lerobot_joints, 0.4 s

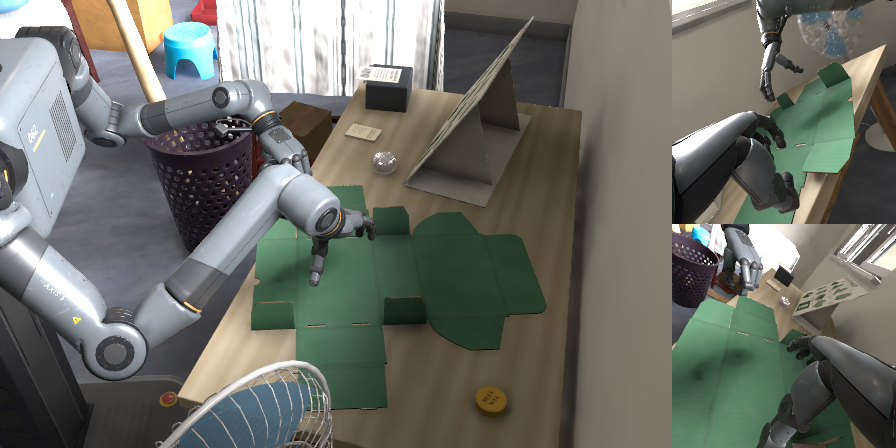R joints 31 21 -18 103 49 -88 -20, 589 -82 107, 0 0 -100, 51 86 0, 96, tips 17 -28 114, 31 121 114, 6 121 116, -19 120 113. L joints -2 32 -5 124 63 -65 -31, 508 172 63, 19 -26 -95, -56 77 -32, 21, tips 17 -20 107, 26 -72 109, 6 -44 75, -13 -40 67. Torso joints 646. Base. Camera 565 -964 926, 2 76 -64, 100 -4 -2
{"right_j1.pos": 31.5, "right_j2.pos": 20.9, "right_j3.pos": -18.2, "right_j4.pos": 102.9, "right_j5.pos": 48.8, "right_j6.pos": -87.8, "right_j7.pos": -19.6, "right_grip.pos": 100, "right_thumb_x.pos": 17.2, "right_thumb_y.pos": -28.3, "right_thumb_z.pos": 114.0, "right_index_x.pos": 30.7, "right_index_y.pos": 120.7, "right_index_z.pos": 114.3, "right_middle_x.pos": 5.6, "right_middle_y.pos": 121.4, "right_middle_z.pos": 116.0, "right_ring_x.pos": -19.4, "right_ring_y.pos": 120.4, "right_ring_z.pos": 112.8, "left_j1.pos": -1.6, "left_j2.pos": 32.2, "left_j3.pos": -5.2, "left_j4.pos": 124.0, "left_j5.pos": 63.1, "left_j6.pos": -65.4, "left_j7.pos": -31.3, "left_grip.pos": 22, "left_thumb_x.pos": 17.1, "left_thumb_y.pos": -20.3, "left_thumb_z.pos": 107.2, "left_index_x.pos": 26.3, "left_index_y.pos": -71.8, "left_index_z.pos": 108.7, "left_middle_x.pos": 5.6, "left_middle_y.pos": -43.7, "left_middle_z.pos": 74.6, "left_ring_x.pos": -13.1, "left_ring_y.pos": -40.3, "left_ring_z.pos": 67.0, "t1.pos": 645.7, "forward.pos": 0.0, "left.pos": 0.0, "turn_left.pos": 0.0}

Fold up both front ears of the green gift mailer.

{"right_j1.pos": 30.2, "right_j2.pos": 20.0, "right_j3.pos": -18.2, "right_j4.pos": 102.1, "right_j5.pos": 47.6, "right_j6.pos": -86.9, "right_j7.pos": -21.0, "right_grip.pos": 100, "right_thumb_x.pos": 17.2, "right_thumb_y.pos": -17.9, "right_thumb_z.pos": 119.6, "right_index_x.pos": 28.9, "right_index_y.pos": 101.3, "right_index_z.pos": 124.6, "right_middle_x.pos": 5.6, "right_middle_y.pos": 102.3, "right_middle_z.pos": 124.7, "right_ring_x.pos": -17.6, "right_ring_y.pos": 101.2, "right_ring_z.pos": 121.1, "left_j1.pos": -2.5, "left_j2.pos": 31.8, "left_j3.pos": -5.5, "left_j4.pos": 124.7, "left_j5.pos": 61.6, "left_j6.pos": -64.7, "left_j7.pos": -30.4, "left_grip.pos": 22, "left_thumb_x.pos": 17.0, "left_thumb_y.pos": -20.2, "left_thumb_z.pos": 107.2, "left_index_x.pos": 25.8, "left_index_y.pos": -72.0, "left_index_z.pos": 108.8, "left_middle_x.pos": 5.6, "left_middle_y.pos": -43.7, "left_middle_z.pos": 74.7, "left_ring_x.pos": -13.1, "left_ring_y.pos": -40.2, "left_ring_z.pos": 67.1, "t1.pos": 646.7, "forward.pos": 0.0, "left.pos": 0.0, "turn_left.pos": 0.0}
